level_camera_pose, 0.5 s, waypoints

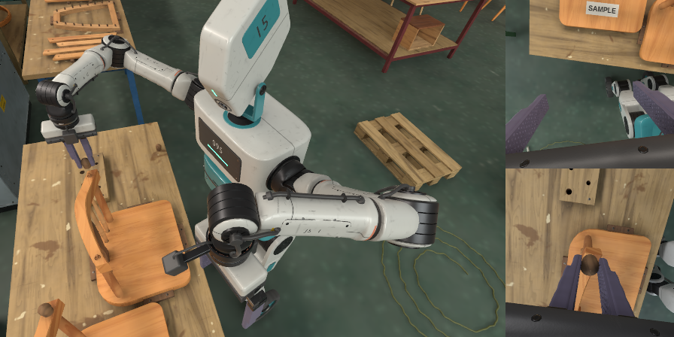R -459 765 672, 0 100 1, 93 -1 38, 25. L 5 592 223, 0 100 0, -62 0 78, 128. Base. Camera 1111, 7 74 67, 100 -9 0
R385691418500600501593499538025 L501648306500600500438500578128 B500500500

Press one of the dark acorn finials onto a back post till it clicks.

R386691416500600500593500537001
